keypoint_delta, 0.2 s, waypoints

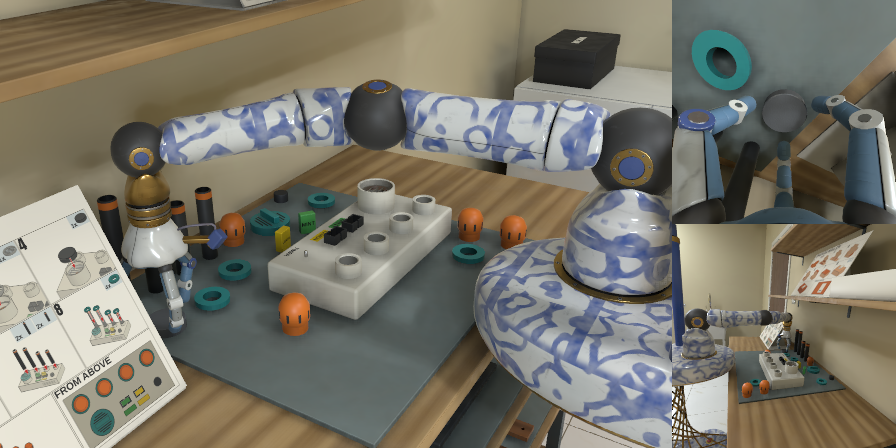R -267 571 872, 0 100 0, -48 0 -88, 71, tips 0 -44 146, 38 22 147, -38 22 146. Base. Camera 1433, -1 45 89, 100 2 0

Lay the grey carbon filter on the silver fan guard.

R500513500504500504499500496t500500500i500500500m500500500 B501500500
